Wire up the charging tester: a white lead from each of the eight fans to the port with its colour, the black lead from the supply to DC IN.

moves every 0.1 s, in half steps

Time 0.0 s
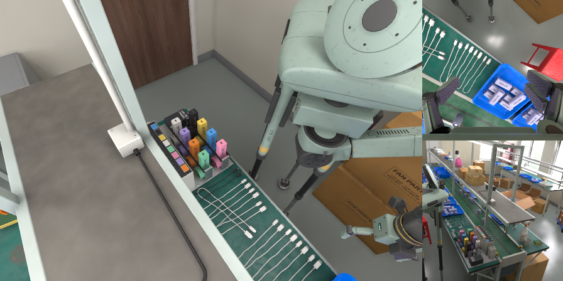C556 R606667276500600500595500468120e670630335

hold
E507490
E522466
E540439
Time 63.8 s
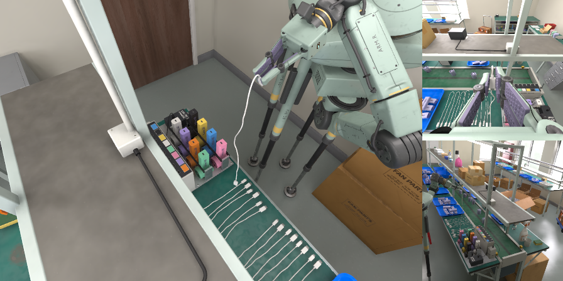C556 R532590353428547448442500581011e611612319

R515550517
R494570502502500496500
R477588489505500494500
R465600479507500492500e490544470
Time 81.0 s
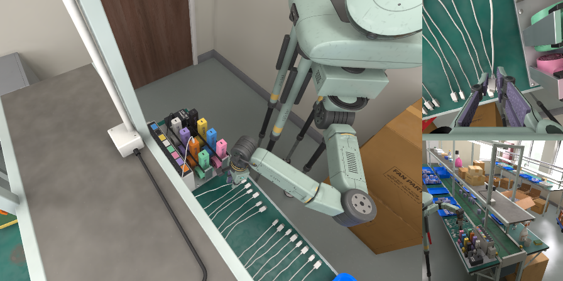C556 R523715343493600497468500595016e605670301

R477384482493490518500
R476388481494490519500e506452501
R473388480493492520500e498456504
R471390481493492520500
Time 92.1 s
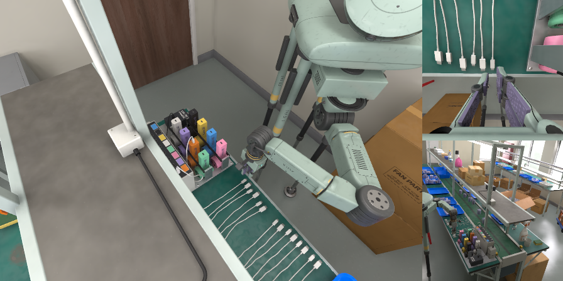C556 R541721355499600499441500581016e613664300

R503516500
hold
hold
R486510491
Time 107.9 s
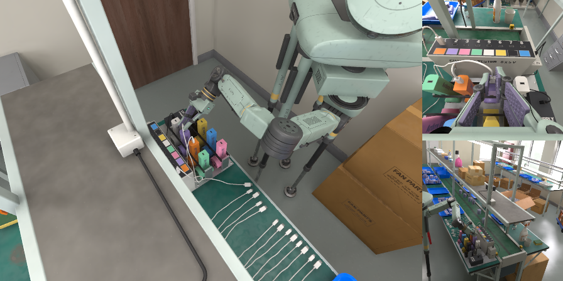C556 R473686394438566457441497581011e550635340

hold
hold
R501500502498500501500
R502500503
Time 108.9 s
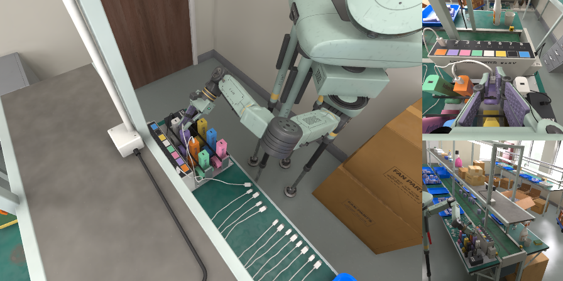C556 R473686394437564456441498581011e550635341

R503504500
R503508500
R501510502
R501512502
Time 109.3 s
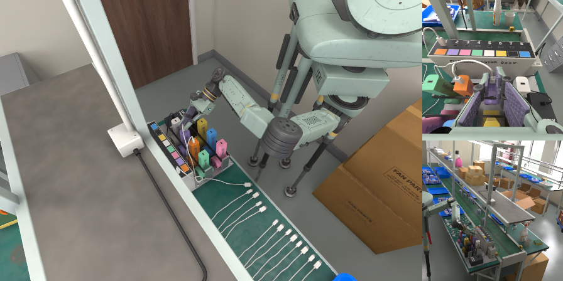C556 R473686394437564456441497580011e550635341

hold
hold
hold
R501514502
R501516502
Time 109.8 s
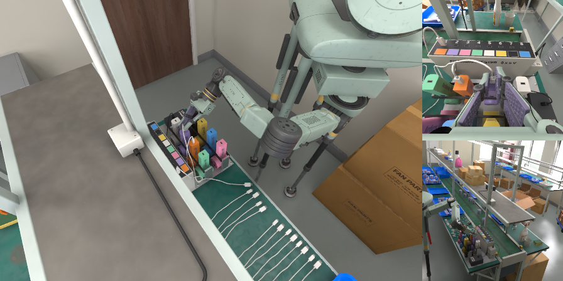C556 R473687394437563455441497580011e550635341

hold
hold
R501520502
R501526502
R501532502502500496500
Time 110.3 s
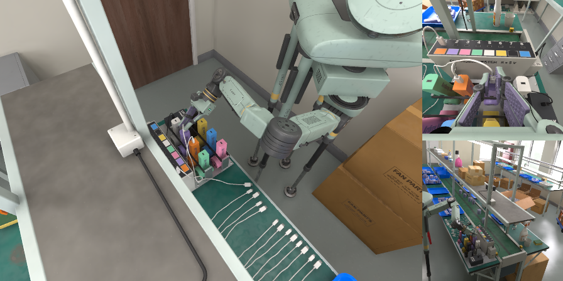C556 R473687395436562455441497580011e550636341

R500536500
hold
hold
R500516500
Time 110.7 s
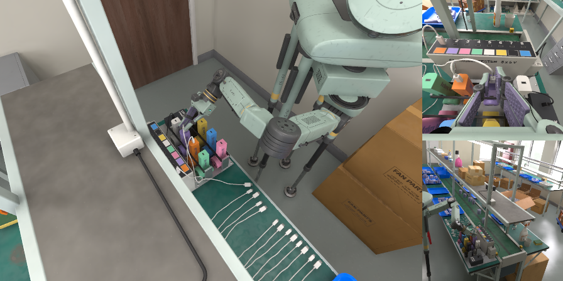C556 R474688395436562454440497580011e549636341

R500502500
R500498500
hold
hold
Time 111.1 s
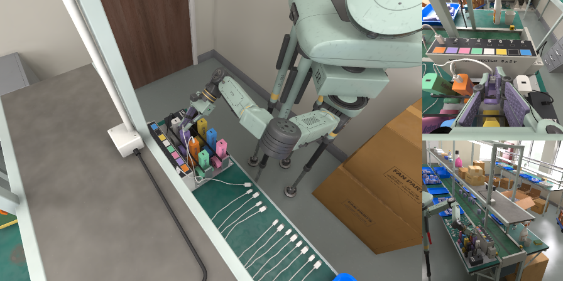C556 R473688394437564456441498580011e550636341

R501502502
R501504502500500500510
R501504502500500500509
hold
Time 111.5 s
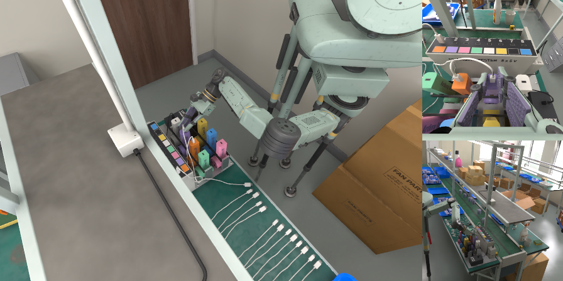C556 R474688395437564456441498580020e550636341

hold
hold
hold
R510488507
R522476516
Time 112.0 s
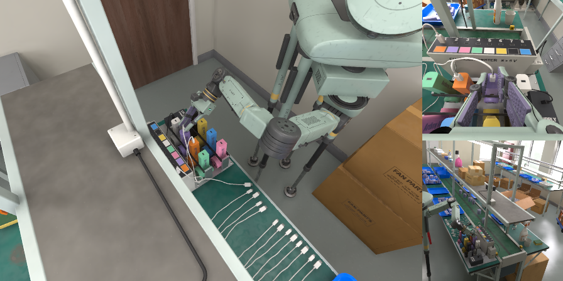C556 R475687396437564456441498580020e550636341

R533460521502502499500
R537448517502504496500
R544438503506506491500
R552432489508510487500
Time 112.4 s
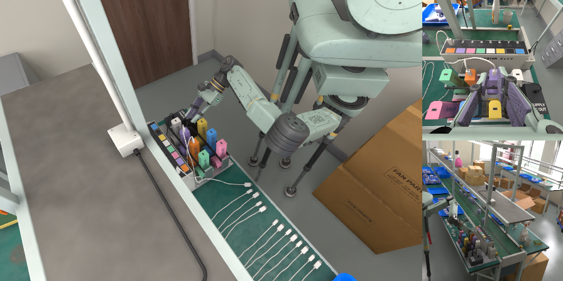C556 R483676398438568460443497582020e553631340

R562436470508512484500
R570448454510514483500
R578464440510516480500
R584478431511518477500e586530415
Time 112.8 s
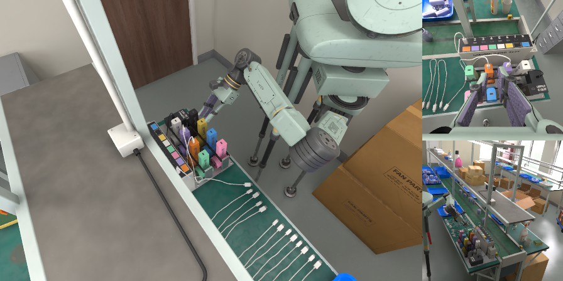C556 R498666388444578471453498588020e568629326

R585492430511516477500e584542421
R587500429511516477500e587548429
R588510428508516477500e593548434
R587522429508516477500e609532445
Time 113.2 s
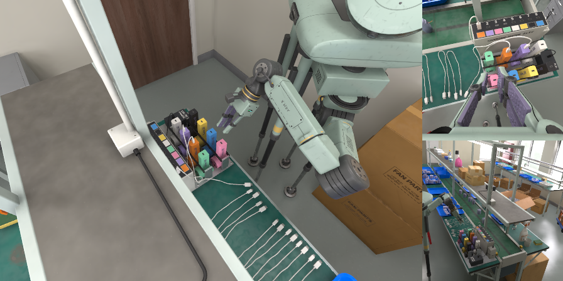C556 R516666374453587483464498593020e586638311

R584538431507516475500e609536452
R577552436507518475500e607534464
R567566443507518475500e597534474
R563578447506516474500
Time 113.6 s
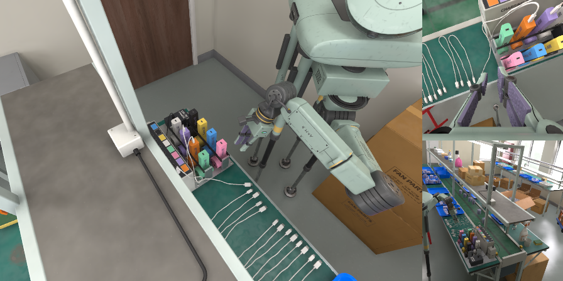C556 R531677361467594493475499597020e608645303

R554588455504516475500
R546598461504516475500
R541602468504516475500
R536604471502516476500
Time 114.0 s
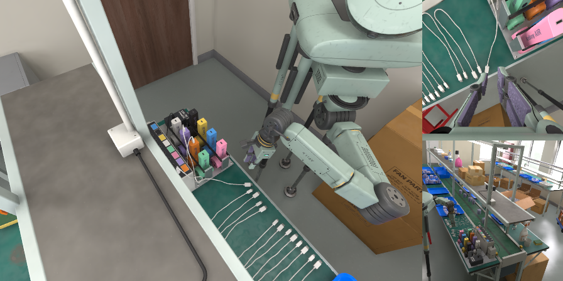C556 R541698354484599498487499599020e619657300

R529602476501516477500e516558495
R525602479502516479500
R517596485501512482500
R510582490499510486500
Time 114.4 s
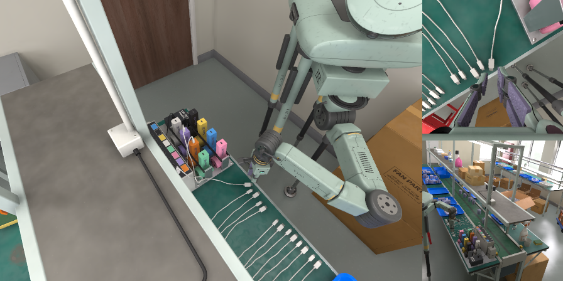C556 R545718350498600501497499600020e621668300

R505552496
R502520499
hold
hold
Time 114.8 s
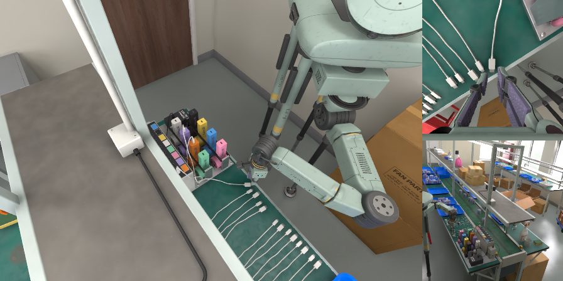C556 R546723349500600500499500600020e621671300

R482516499
R464532499500502500500
R463538497
R473534497
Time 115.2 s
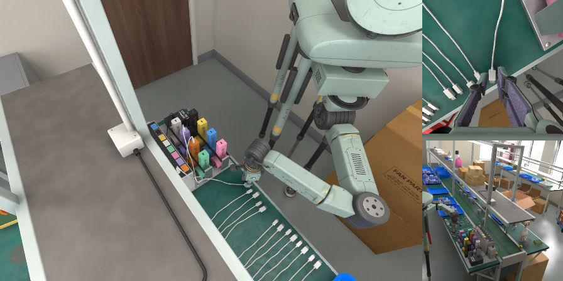C556 R540729349500600500499500600020e616673300

R484528499
R494524502
R497518500
R500512500
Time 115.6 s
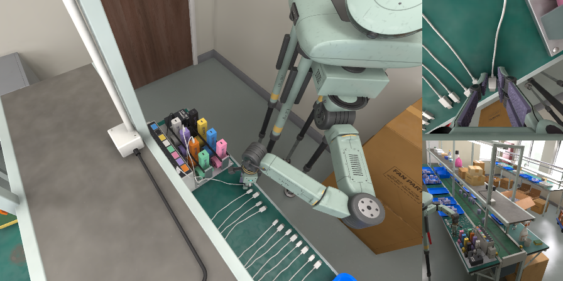C556 R538734349500600500499500600020e614675300

hold
hold
R500500500500500500480
hold
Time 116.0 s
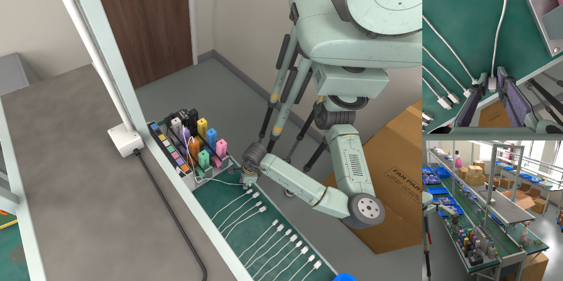C556 R538734349500600500499500600016e615675300

hold
hold
hold
hold
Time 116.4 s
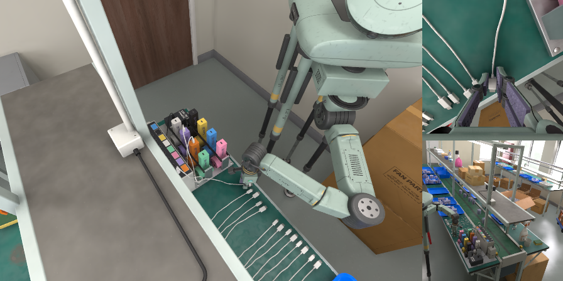C556 R538734349500600500499500600015e615675300

hold
hold
R495454496500498503500
R491410491499494508500e506464498
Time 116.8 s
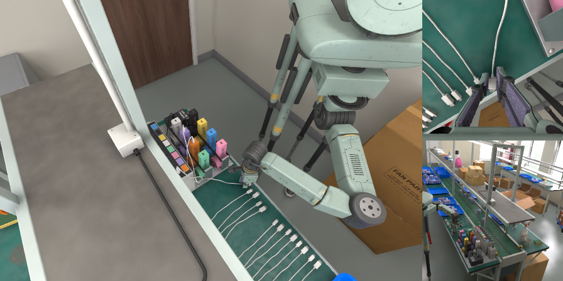C556 R538728349498600500498500600015e615674300

R485386486499490513500e510456497
R480388483499488516500e509458499
R472392478499486518500
R468392474499484518500
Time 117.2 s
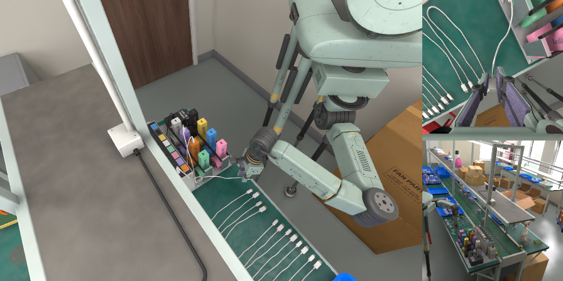C556 R533705345486599498489500599015e617665300

R464392472497484520500
R463392473497484520500
R458394476497484520500
R455398479495484521500e482456506
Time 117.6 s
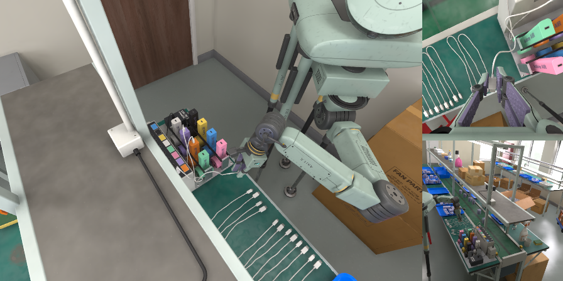C556 R525683339474596494478500598015e616654300

R443406487495484521500
R432412495494484519500
R416430507493484520500
R407446519493482520500
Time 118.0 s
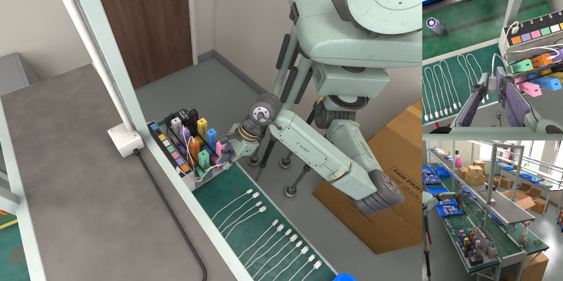C556 R510666339462591486467500594015e607644303

R401470530493484520500e423468524
R397486538493484520500e417474529
R393500544491484521500e415480533
R393508544490484520500e414482538
